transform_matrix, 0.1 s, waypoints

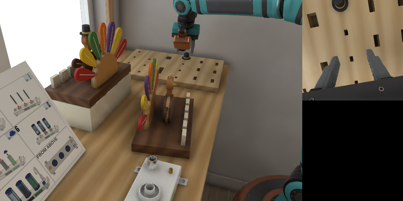R 624 -309 121, 1 -27 -96, -100 -6 1, 52. Base. Camera 395 855 554, 27 -82 -51, -95 -33 3
matrix: 0.060 -0.998 0.006 0.624 -0.960 -0.059 -0.272 -0.309 0.272 0.010 -0.962 0.121; gripper: 0.052
base: 0.000 0.000 0.000

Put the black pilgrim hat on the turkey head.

matrix: 0.044 -0.999 0.012 0.635 -0.949 -0.046 -0.311 -0.404 0.311 0.002 -0.950 0.095
base: 0.000 0.000 0.001
